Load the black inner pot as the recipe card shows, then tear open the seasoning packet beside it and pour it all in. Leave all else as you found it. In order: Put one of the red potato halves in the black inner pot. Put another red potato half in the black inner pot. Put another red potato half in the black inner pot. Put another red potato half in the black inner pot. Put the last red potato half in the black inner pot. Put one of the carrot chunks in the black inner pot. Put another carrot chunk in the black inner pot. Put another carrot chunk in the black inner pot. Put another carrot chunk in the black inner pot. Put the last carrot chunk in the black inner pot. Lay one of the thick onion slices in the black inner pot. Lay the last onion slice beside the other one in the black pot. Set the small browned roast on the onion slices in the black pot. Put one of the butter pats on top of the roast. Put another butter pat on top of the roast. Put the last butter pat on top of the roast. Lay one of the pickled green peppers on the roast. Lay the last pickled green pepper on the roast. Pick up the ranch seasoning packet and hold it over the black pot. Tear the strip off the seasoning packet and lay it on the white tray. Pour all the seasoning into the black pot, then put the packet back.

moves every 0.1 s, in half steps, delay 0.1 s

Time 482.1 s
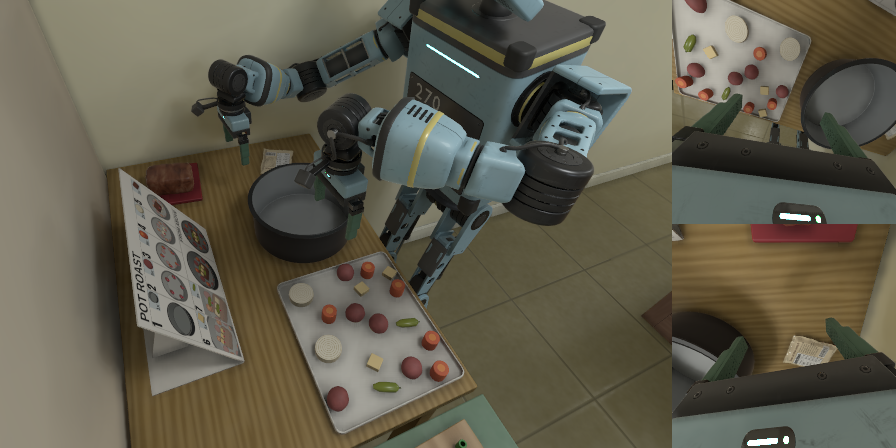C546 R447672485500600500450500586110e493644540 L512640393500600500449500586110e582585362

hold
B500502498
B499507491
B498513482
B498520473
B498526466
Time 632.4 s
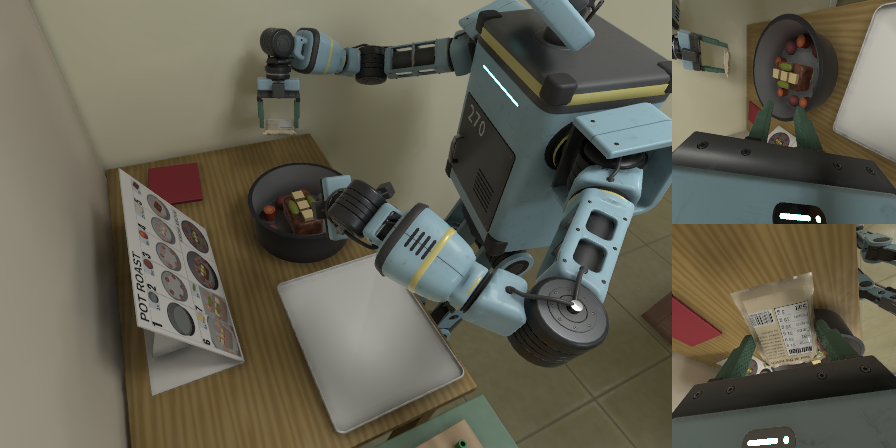C546 R476658495505593464599500512085e540631545 L506641403480567571518574435030e580610320

R544492373467488493500 L484490553e464492526
R545502375468488493500 L477486583e446494543
R543500380471490495500 L472480602e436492557
R541502390473490496500 L470492604e435494563
R534500409477492496500 L475506587e446498555
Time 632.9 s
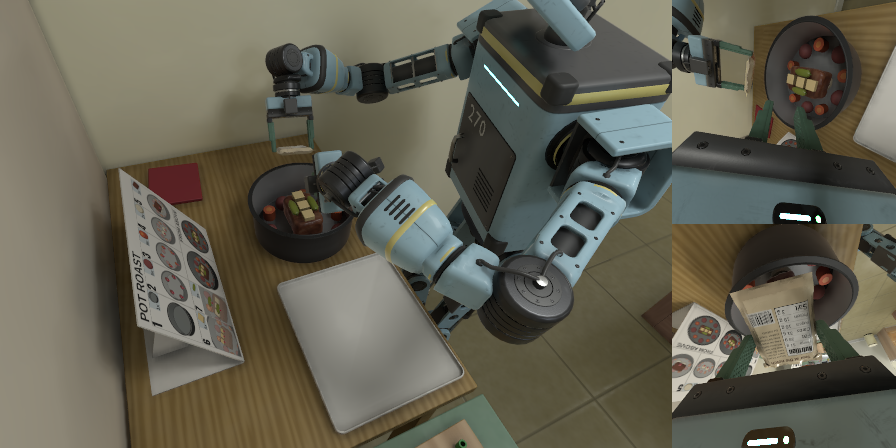C546 R487654465514580442598499522085e541640532 L502638416480567571518574435030e569608329

R522500436483494497500 L483516559
R512500462489498498500 L491518532
R505498483 L496508513
R503500495498500500500 L501504504
hold
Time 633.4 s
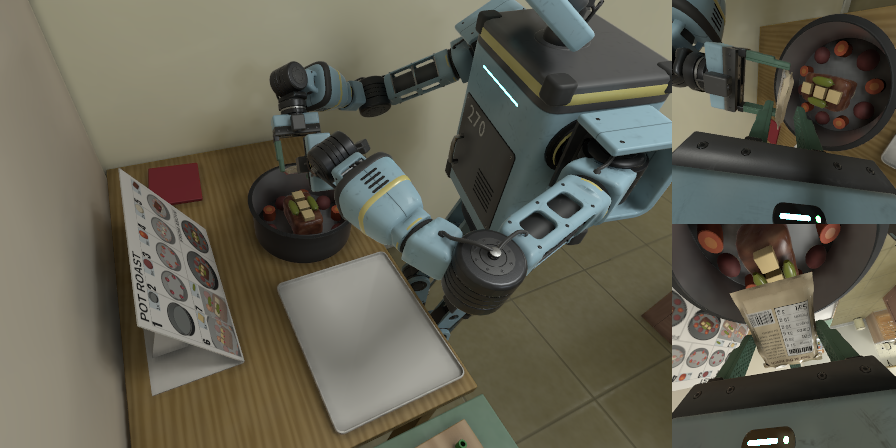C546 R494654447520570431596500527085e542645525 L497641434480567571518574435030e561609339

R500500500
hold
hold
L495508507500500500487
L492516513
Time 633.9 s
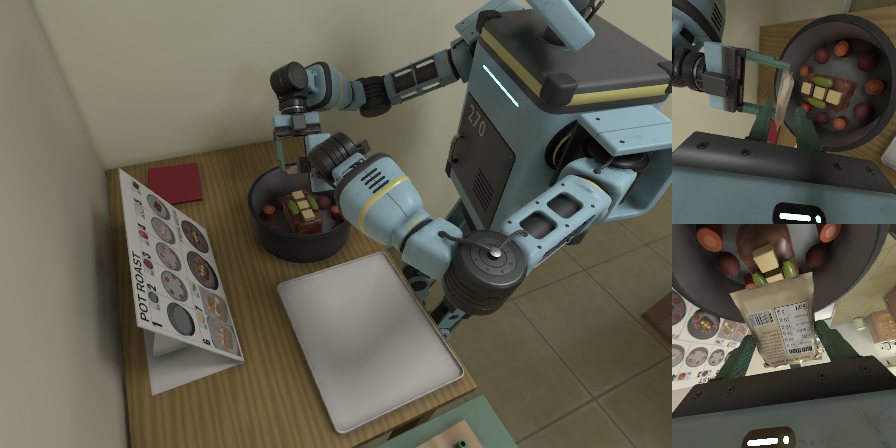C546 R494654446520569431596500527085e542645525 L497641434480567571518574435030e561609339

L493520517
L494516515
L498508511
R500500500
L500500500
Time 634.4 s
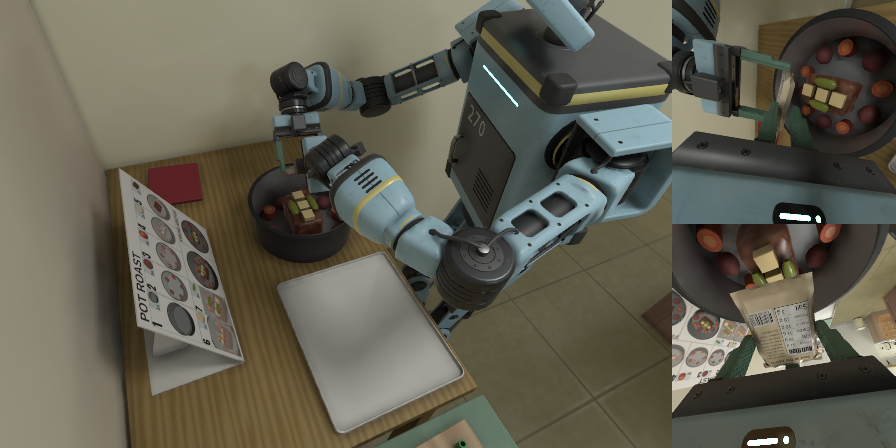C546 R494654446520569431596500527085e542645525 L496645437480567571518574435017e559611342

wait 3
L500500500500500500494
L500502502
L500502502500500500494
L500502500500500500497
hold
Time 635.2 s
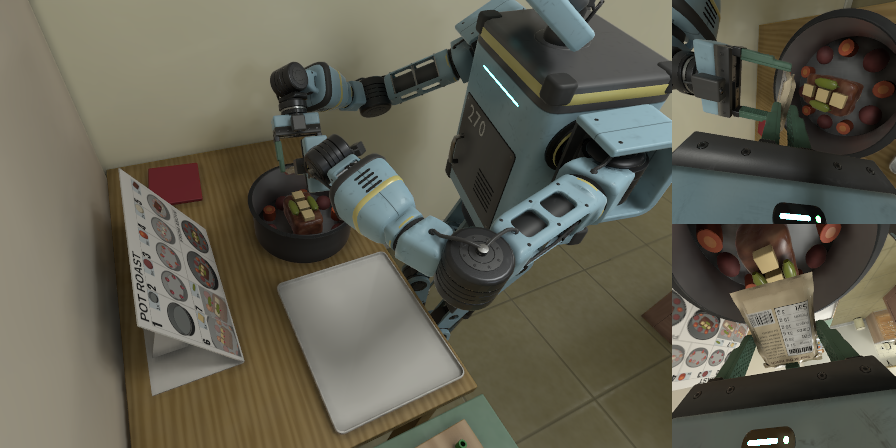C546 R494654447520569431596500527085e542645525 L496645437480567571518574435010e559611342

L500502500500500500497
hold
L500502502
hold
L500500500
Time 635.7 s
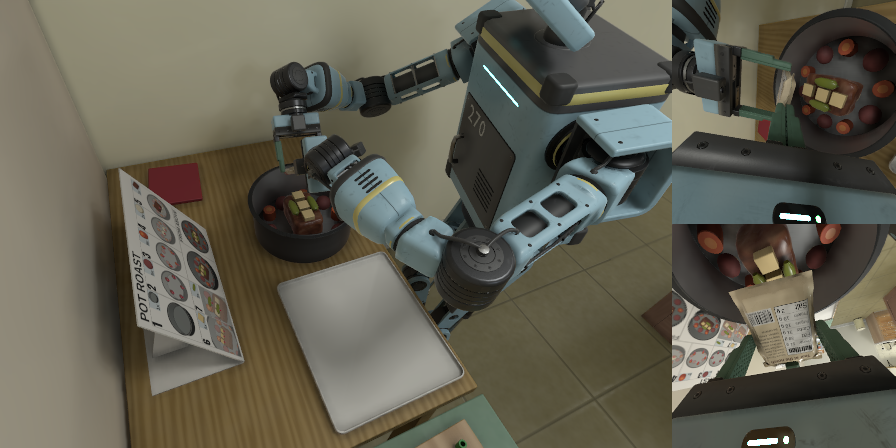C546 R494655447519570431596500527085e542645525 L496645437480567571518574435000e559611342

L502496498
L503494493
L503492491
L504486485
L505480481
